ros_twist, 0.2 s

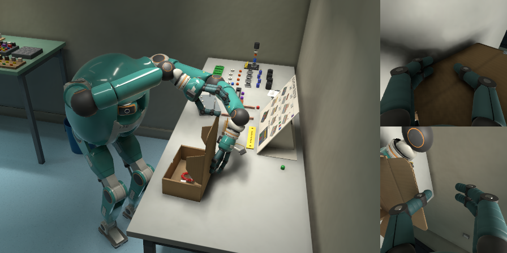R 665 2 336, 79 40 -46, 41 21 89, 45, tips 0 -32 145, 12 30 147, -12 31 147. L 660 7 44, -3 -54 -84, 20 -83 53, 40, tips 0 29 146, 12 -28 147, -12 -28 147. Base. Camera 1321 -891 943, -56 63 -53, 73 68 3

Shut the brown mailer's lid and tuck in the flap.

right_twist: {linear: {x: 0.005, y: 0.004, z: -0.006}, angular: {x: 0.00, y: 0.00, z: 0.00}}
right_gripper: {position: 0.045}
right_thumb: {thumb_x: 0.000, thumb_y: 0.000, thumb_z: 0.000}
right_index: {index_x: 0.000, index_y: 0.000, index_z: 0.000}
right_middle: {middle_x: 0.000, middle_y: 0.000, middle_z: 0.000}
left_twist: {linear: {x: -0.008, y: -0.003, z: 0.000}, angular: {x: 0.00, y: 0.00, z: 0.00}}
left_gripper: {position: 0.040}
left_thumb: {thumb_x: 0.000, thumb_y: 0.000, thumb_z: 0.000}
left_index: {index_x: 0.000, index_y: 0.000, index_z: 0.000}
left_middle: {middle_x: 0.000, middle_y: 0.000, middle_z: 0.000}
cmd_vel: {linear: {x: 0.000, y: 0.000}, angular: {z: 0.00}}
